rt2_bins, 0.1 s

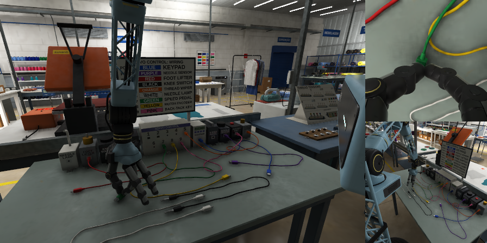R 698 144 37, -5 15 -99, -94 -33 0, 0, tips 0 -13 175, 30 110 168, 0 7 177, -30 108 170. Camera 196 412 451, 61 -73 -30, -77 -64 -1

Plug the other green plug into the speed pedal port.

0 128 128 129 128 128 128 254 128 124 130 128 124 131 128 134 132 128 124 130
